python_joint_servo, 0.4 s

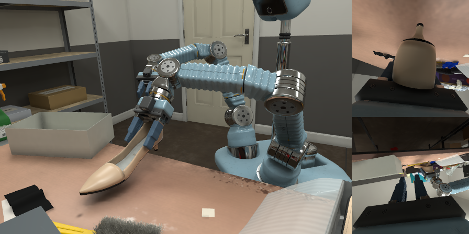R joints -1 8 7 96 48 53 -87, 542 -72 128, 37 84 -40, -92 40 -1, 24. L joints 36 25 69 89 94 -84 -102, 599 317 90, 53 50 -68, -68 73 0, 57. Torso joints 239. Camera 633 965 370, -19 -93 -32, -97 22 -5
right.servo_j([-0.009, 0.141, 0.117, 1.680, 0.835, 0.929, -1.515])
right.gripper.move(0.024)
left.servo_j([0.620, 0.432, 1.199, 1.545, 1.648, -1.463, -1.773])
left.gripper.move(0.057)
torso.move(0.239)

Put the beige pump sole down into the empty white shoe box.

right.servo_j([-0.008, 0.140, 0.117, 1.681, 0.836, 0.929, -1.516])
left.servo_j([0.566, 0.461, 1.194, 1.496, 1.633, -1.470, -1.824])
left.gripper.move(0.047)
